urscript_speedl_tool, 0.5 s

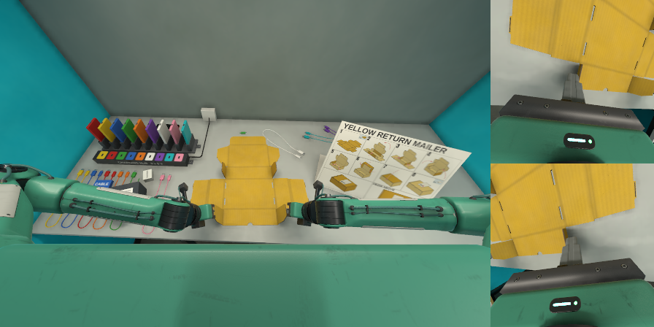R 171 669 237, -32 89 33, 94 34 -3, 0. L -133 671 232, 31 89 34, 94 -35 5, 0. Base. Head 0 55. Camera 733, 0 82 57, 100 0 0

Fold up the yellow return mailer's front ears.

speedl(in_tool([-0.022, -0.091, 0.070, -0.09, -0.31, -0.08]), a=5) # right
rq_move(255) # right
speedl(in_tool([-0.023, 0.094, 0.071, 0.08, -0.32, 0.09]), a=5) # left
rq_move(255) # left
set_base([0.000, 0.000, 0.000])
set_head([0.00, 0.00])
